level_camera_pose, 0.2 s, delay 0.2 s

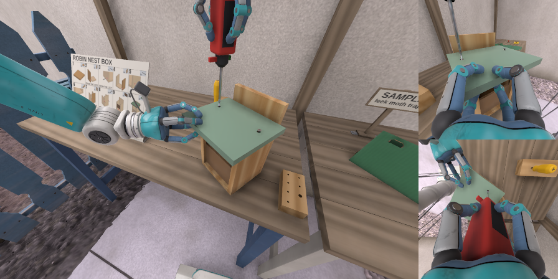R 27 30 343, -2 100 1, 90 1 43, 34, tips 0 -24 122, 22 0 122, 0 23 122, -25 0 122. L -27 197 278, 100 1 7, 5 -70 -71, 17, tips 0 18 122, 19 0 122, 0 -13 123, -13 0 122. Base. Head 12 42. Camera 1243, 0 67 74, 100 0 0
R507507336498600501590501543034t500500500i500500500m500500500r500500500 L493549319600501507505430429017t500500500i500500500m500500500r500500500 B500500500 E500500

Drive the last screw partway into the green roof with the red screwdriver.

R507508336498600501590501543019t500539469i453500452m503452451r550500450 L493549319600500507505430429002t500468477i454498444m500544437r543498440
